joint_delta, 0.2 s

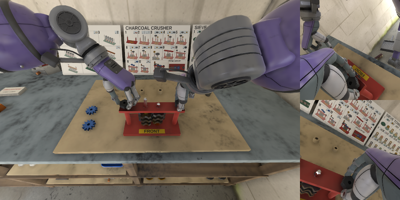R joints 143 43 -99 138 70 -91 106, 428 -99 150, -1 1 -100, 98 -19 -1, 27, tips 16 25 125, 24 66 126, 6 68 125, -10 41 61. L joints 134 49 -95 107 130 -69 -57, 428 86 152, 0 -1 -100, 34 94 -1, 27, tips 16 -25 125, 24 -67 125, 7 -67 125, -10 -41 60. Torso joints 365. Base. Head 0 45. Camera 186 1 407, 71 0 -71, 0 -100 0

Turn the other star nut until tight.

R529390466429608381782497t498502500i499499500m500499500r500500502 L473401522390549323253484t498492498i499502500m500504499r500499498 B500500500
